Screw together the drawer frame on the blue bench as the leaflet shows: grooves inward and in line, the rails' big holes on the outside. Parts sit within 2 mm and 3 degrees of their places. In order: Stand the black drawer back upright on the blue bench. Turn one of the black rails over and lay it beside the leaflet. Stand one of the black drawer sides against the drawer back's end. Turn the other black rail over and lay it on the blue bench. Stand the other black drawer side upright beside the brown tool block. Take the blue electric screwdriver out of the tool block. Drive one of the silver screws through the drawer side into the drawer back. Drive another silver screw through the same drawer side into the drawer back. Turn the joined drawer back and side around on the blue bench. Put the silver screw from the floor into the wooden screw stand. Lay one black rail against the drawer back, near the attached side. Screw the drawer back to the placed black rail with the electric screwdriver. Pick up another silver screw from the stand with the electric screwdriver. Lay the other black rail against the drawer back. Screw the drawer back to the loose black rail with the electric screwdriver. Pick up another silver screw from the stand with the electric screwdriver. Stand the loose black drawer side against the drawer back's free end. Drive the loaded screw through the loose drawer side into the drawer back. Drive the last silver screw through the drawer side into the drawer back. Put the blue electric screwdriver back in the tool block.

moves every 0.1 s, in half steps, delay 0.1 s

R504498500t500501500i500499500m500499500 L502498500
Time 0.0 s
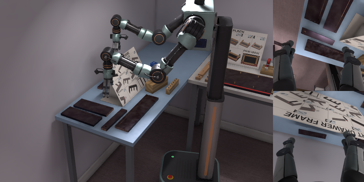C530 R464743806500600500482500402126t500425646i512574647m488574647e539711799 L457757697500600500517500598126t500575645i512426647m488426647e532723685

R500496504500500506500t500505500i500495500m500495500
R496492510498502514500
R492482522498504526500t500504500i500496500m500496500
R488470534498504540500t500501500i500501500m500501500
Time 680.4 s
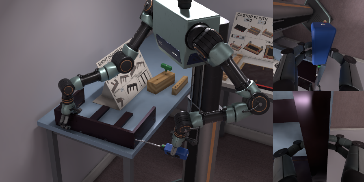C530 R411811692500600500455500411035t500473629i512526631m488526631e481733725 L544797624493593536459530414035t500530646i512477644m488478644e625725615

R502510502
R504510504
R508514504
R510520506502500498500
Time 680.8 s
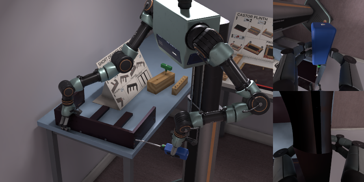C530 R411813692500600500455500411035t500473629i512526631m488526631e481732725 L544797624493593536459530414035t500530646i512477644m488478644e625725615

R514528508502500496500
R518534508
R518540510502500496500
R518540510
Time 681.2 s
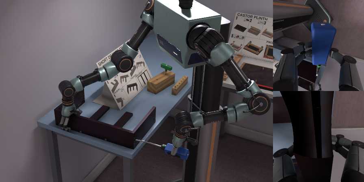C530 R411813692500600500455500411035t500473629i512526631m488526631e480731724 L545797624493593536458530414035t500530646i512477644m488478644e625725616

hold
R518540510
hold
hold
L494496506
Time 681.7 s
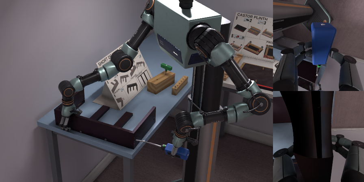C530 R412813692500600500455500411035t500473629i512526631m488526631e479731724 L545797624493593536458530414035t500530646i512477644m488478644e625725616

L494496510
L494496514
L494496512
L492496510
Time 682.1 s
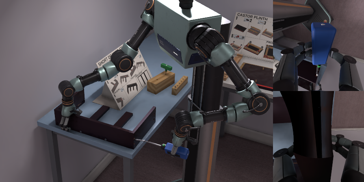C530 R412813692500600500455500411035t500473629i512526631m488526631e479731724 L545797625493593536458530414035t500530646i512477644m488478644e625726618

hold
L494496504
hold
hold
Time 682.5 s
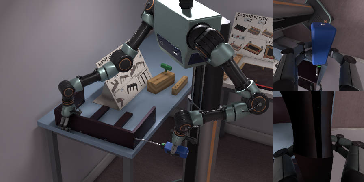C530 R412813692500600500455500411035t500473629i512526631m488526631e479731724 L544797627493593536458530414035t500530646i512477644m488478644e624727620

hold
hold
L492498502
L490498502
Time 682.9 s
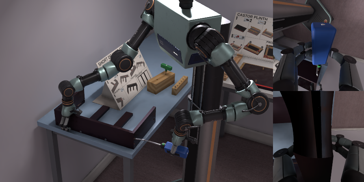C530 R412813692500600500455500411035t500473629i512526631m488526631e479731724 L544796627493593536458530414035t500530646i512477644m488478644e624727620

hold
hold
hold
L494496502
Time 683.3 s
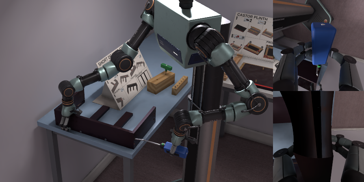C530 R412813692500600500455500411035t500473629i512526631m488526631e479731724 L544797627493593536458530414035t500530646i512477644m488478644e624728621

L494492502
hold
L496494502
L496496504
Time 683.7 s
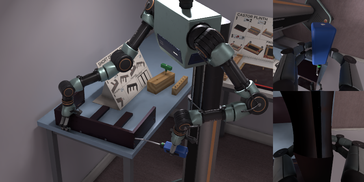C530 R412813692500600500455500411035t500473629i512526631m488526631e479731724 L544796627493593536458530414035t500530646i512477644m488478644e624728620

L492496504
L490498504
L490498504
L490498504
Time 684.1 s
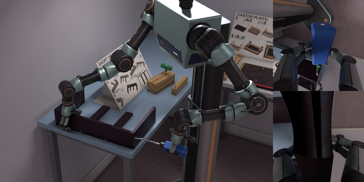C530 R412813692500600500455500411035t500473629i512526631m488526631e479731724 L543796627493593536458530414035t500530646i512477644m488478644e623728621

hold
L490498504
hold
L490500502
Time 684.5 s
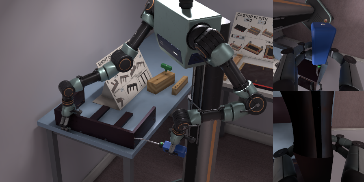C530 R412813692500600500455500411035t500473629i512526631m488526631e479731724 L542796627493593536458530414035t500530646i512477644m488478644e622730623

L490502502
L490502502
L490502500
L490504500
